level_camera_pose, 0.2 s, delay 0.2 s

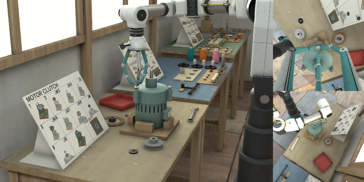R 3 458 1612, 1 100 0, -20 0 98, 27, tips 0 -20 199, 17 10 199, -17 10 200. Base. Camera 696, 0 29 96, 100 -1 0
R501615653501600500480500598027t500500500i500500500m500500500 B500500500

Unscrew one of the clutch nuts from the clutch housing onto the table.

R501614653500600499571500570027t500501500
